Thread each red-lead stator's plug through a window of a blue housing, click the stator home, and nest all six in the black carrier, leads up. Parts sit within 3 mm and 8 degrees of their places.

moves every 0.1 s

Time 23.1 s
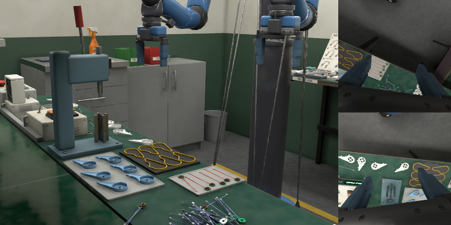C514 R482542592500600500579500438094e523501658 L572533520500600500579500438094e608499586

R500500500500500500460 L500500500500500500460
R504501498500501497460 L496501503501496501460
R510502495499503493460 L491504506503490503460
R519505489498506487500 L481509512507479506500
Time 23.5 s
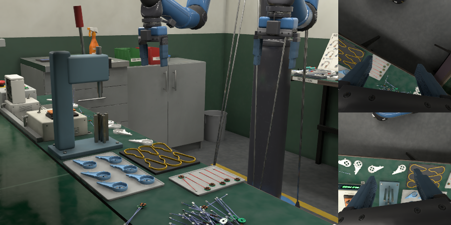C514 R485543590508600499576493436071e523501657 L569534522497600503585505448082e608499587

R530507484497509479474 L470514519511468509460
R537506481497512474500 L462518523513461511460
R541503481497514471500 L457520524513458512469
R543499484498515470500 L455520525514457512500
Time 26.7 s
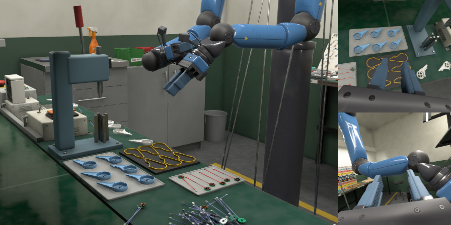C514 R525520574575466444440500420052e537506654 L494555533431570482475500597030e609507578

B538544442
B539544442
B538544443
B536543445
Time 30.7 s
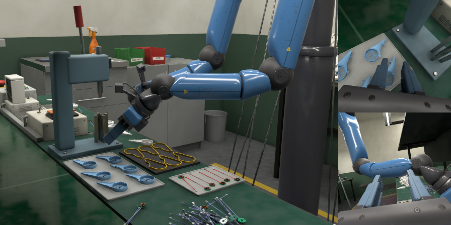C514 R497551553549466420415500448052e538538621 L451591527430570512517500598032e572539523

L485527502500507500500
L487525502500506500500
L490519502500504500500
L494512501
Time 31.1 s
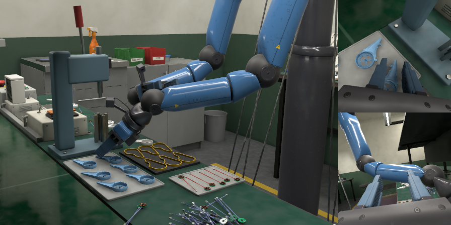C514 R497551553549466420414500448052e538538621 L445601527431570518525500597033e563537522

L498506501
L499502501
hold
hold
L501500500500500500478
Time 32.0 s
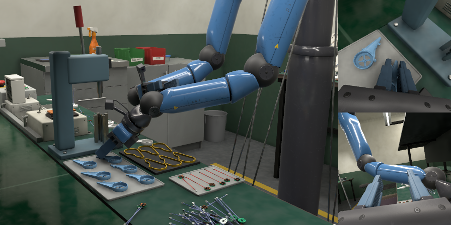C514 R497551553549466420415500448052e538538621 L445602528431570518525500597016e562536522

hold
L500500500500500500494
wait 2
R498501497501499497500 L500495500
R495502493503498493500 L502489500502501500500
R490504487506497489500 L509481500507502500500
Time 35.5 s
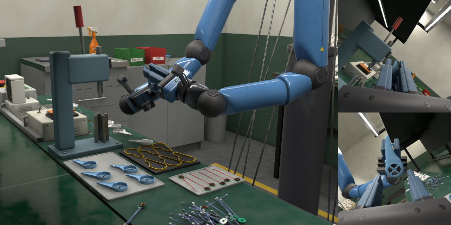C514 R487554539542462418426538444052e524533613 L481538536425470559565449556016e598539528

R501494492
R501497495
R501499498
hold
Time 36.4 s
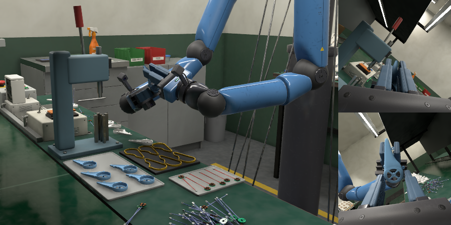C514 R488552536542462418425537445040e525533613 L481538536425470559565449556016e598539528

R500500500500500500460
R500500500500500500490
R500500500500500500490
R500500500500500500490
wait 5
L500499500500500500514
hold
hold
hold
hold
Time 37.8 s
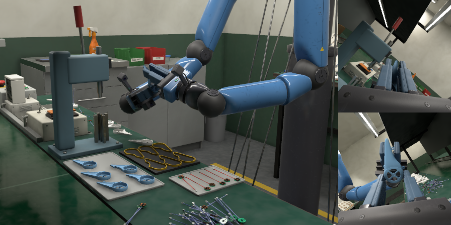C514 R488552536542462418425537445039e525533613 L481538536425470559565449557016e598539528

hold
hold
hold
L501499498
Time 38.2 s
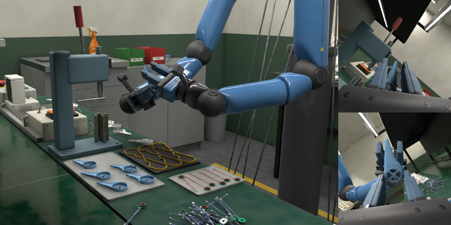C514 R488552536542462418425537445039e525533613 L481538535425470559565449556030e598539528

L503498495
L506498491496500501490
L509498485490501502500
L510502483482503505500
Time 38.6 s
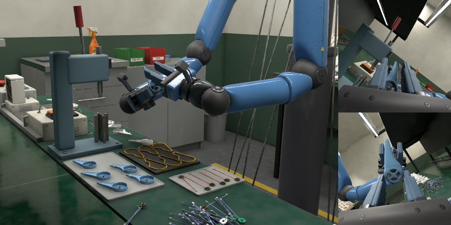C514 R488552536542462418425537445039e525533613 L484537530426474563567457561030e598539529

L511509484471505508500
R499501501499502502500 L510517489464508510500
R497502502499504507500 L510524494460510511500
R493505505498508514500 L510529498459513513500
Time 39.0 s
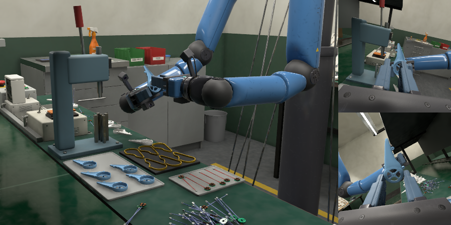C514 R486553537541464416420530448039e526533613 L489546526437503578578505562020e592540527

R489509508496513521500 L510531500460516514500
R486512510494517527500 L510532499462518514500
R483513511494520531500 L511533498463520514500
R482512511494520531500 L511533497465523514500
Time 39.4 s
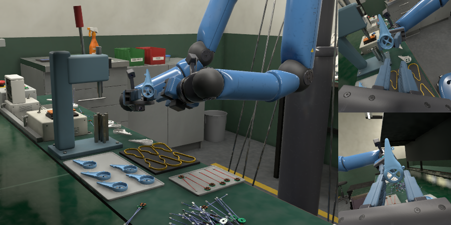C514 R480558542531473409405488472039e527534617 L493561525456538581584550522020e586540523

R484512510495518529500 L512533495466525513500
R487510508496515524500 L512532492467527513500
R491506506497510516500 L512531491469529512500
R495503503499506509500 L512530489470531511500
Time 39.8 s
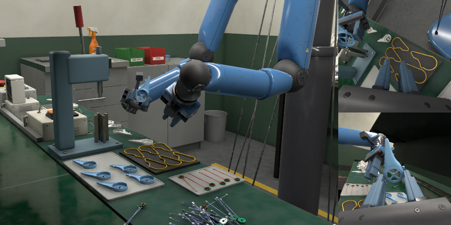C514 R474562545520476405410458492039e528535619 L498575522478570568568561460020e581540520

L512529487471533509500
L511526485472535507500
L510524483473536505500
L509523482475536503500
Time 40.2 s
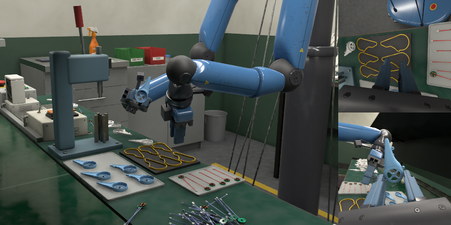C514 R474562545520476405410456492039e529535619 L503587515500592540526538411020e578539520

L508520481476537501500
L507517480477538499500
L506514480478538496500
L505511480478538493500
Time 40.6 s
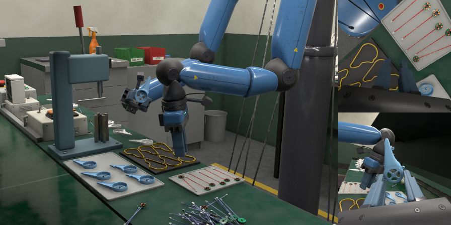C514 R474562545520476405410456492039e529535619 L506594506516599501470506405020e575539521

L504509480479538490500
L502506480479537487500
L500502481479535485500
L499499484481532483500
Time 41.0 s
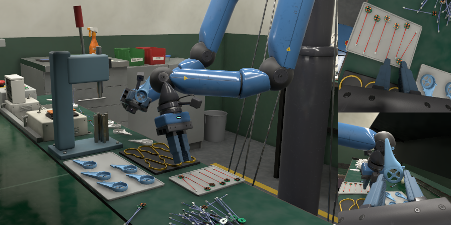C514 R474562545520476405410456492039e529535619 L507596497525588459424492436020e572539523

L498498487482529482500
L497497491484523485500
L498497495489516489500
L499498497494509493500
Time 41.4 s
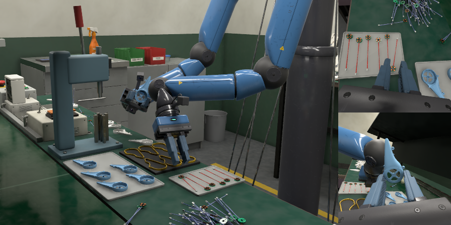C514 R474562545520476405410456492039e529535619 L506595494525571435407500464020e569538525

hold
hold
hold
hold
L501503499
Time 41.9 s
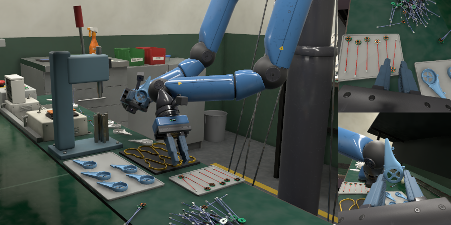C514 R474562545520476405410456492039e529535619 L506595494525571434406500465020e569538525

L501506498500499500500
L502510496
L502512495500499500500
L502512496
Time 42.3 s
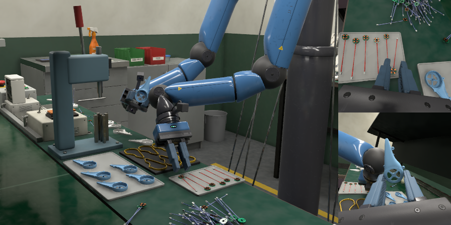C514 R474562545520476405410456492039e529535619 L506600492526570434407500464020e568538525

L501510498500499500500
L500506499
L500503500
hold
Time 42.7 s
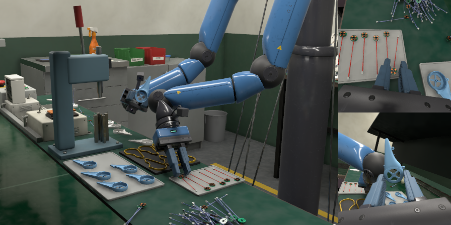C514 R474562545520476405410456492039e529535619 L506603491527570434407500463020e567538525

hold
L500500500500500500497
hold
hold
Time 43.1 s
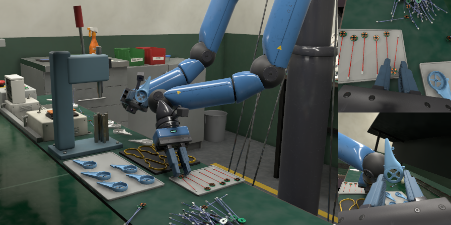C514 R474562545520476405410456492039e529535619 L506603492527570434407500463017e567538525

hold
L500500500500500501497
hold
hold
hold
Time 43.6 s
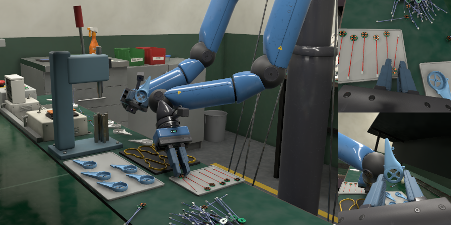C514 R474562545520476405410456492039e529535619 L506603492526571434407500463016e567538525

L500497500500499500492
L498493501501498501492
L492487506502492506492
L486483511504485512500
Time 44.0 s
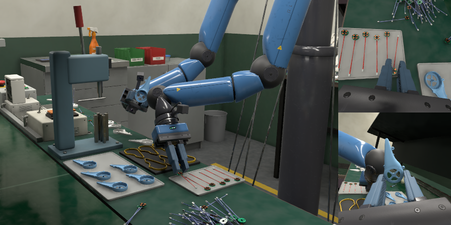C514 R474562545520476405410456492039e529535619 L505600493527573437410496458015e567538525

L479480517506476519500
L474479521508469524500
L473479523509465525500
L474479522510464524500
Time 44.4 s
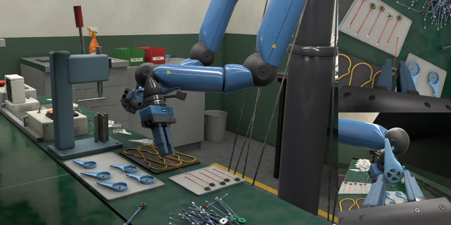C514 R474562545520476405410456492039e529535619 L494590501523587457442477422015e561536524

L476478520511463522500
L478477519512461520500
L480476518514460518500
L482475517515461517500
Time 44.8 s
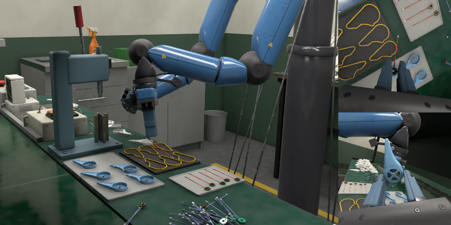C514 R474562545520476405410456492039e529535619 L484580510511598485503485401015e557535522

L484474515515460515500
L487473513517460513500
L491472511519461511500
L495472509521461509500
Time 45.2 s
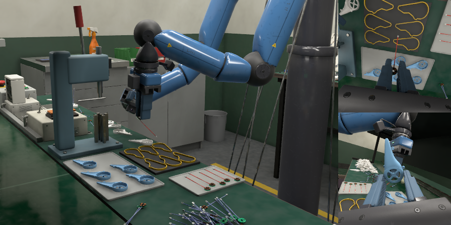C514 R474562545520476405410456492039e529535619 L478568516491599512559515421015e559535520

L499470507523461507500
L503469505525463506500
L509471503526466503500
L512473503525469501500
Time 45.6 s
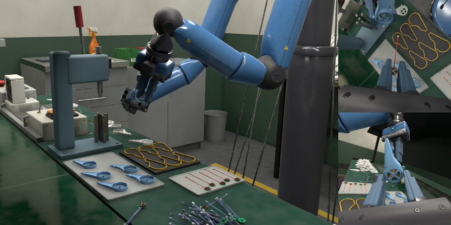C514 R474562545520476405410456492039e529535619 L480555519469588536588541476015e567537518

L510481507520477501500
L507490510513486500500
L503497511507493500500
L499501509
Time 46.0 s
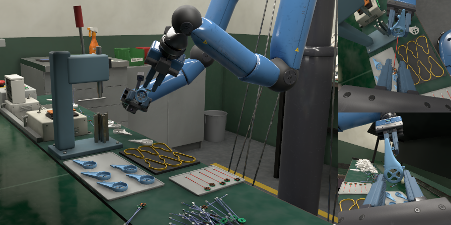C514 R474562545520476405410456492039e529535619 L483549522458579545590543507015e575539519

L498502505
hold
hold
hold
hold
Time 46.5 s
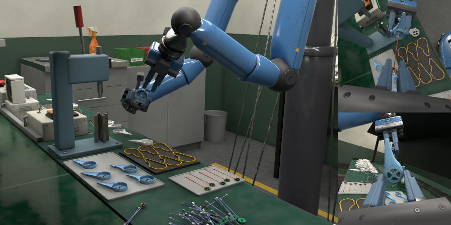C514 R474562545520476405410456492039e529535619 L482550524458579545590544508015e575539519

L500500502
L500501505
L499502509500499500500
L498503512
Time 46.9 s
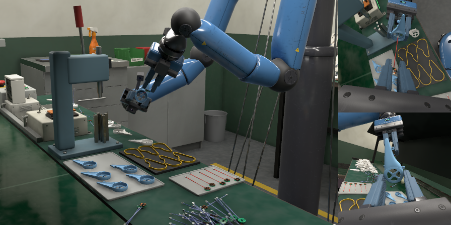C514 R474562545520476405410456492039e529535619 L482550526458579545590543508015e576539520

L497504516
R500499501 L496505520
R501498501499499500500 L496504524
R502497501498499498500 L496502525502501499500
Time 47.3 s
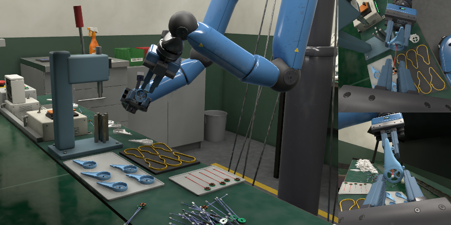C514 R475562545520476405410456492039e529535619 L480552534458579545590543508015e577539521

R504490502495497494500 L499494523506502495500
R507483503492494491500 L502484520511502492500
R510477504489492488500 L505476516515502491500
R512473505487490485500 L507472514518501490500
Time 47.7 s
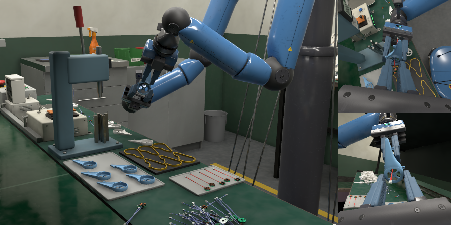C514 R477555546523462410406467489039e529535618 L481546544467575557594533512015e571538521

R513471506486489484500 L508470513519499489500
R514470507485488484500 L509470513520497490500
R514469507485487484500 L508471512521494492500
R514470507486486484500 L508474511521491494500
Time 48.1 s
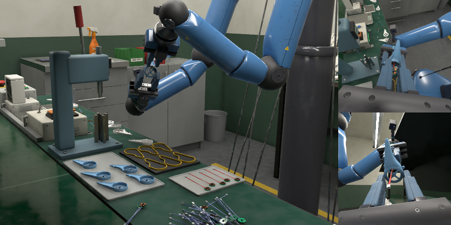C514 R483542549526438426404488476039e531535617 L484533549473559576596513524015e568538519

R512475506488487486500 L507478510518491496500
R509480505491490489500 L505484509514492497500
R505488503495494494500 L502492506508495499500
R502495501498498498500 L501498503504498500500
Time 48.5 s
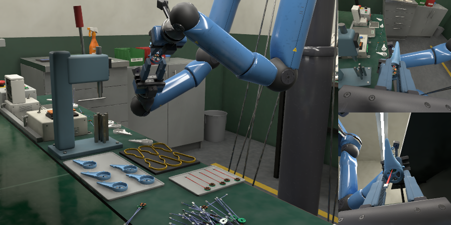C514 R487533551525425439407499463039e534536616 L487526553467543584593502536015e574539520

R500498500499500499500
hold
R500500500
hold
hold
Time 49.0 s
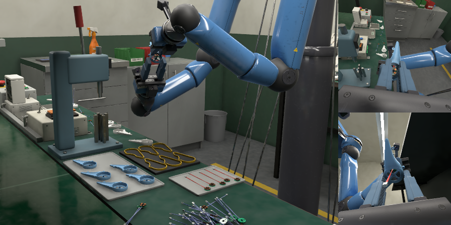C514 R487533551525424440407499463039e535536616 L487526553466542584593502537015e575539520

L500501501
L499502502501500501500
hold
L500501501
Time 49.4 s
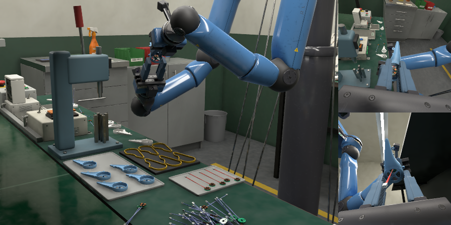C514 R487533551525424440407499463039e535536616 L486527554466541585593502537015e576539521

L500501500
L500502500
L500502499
hold
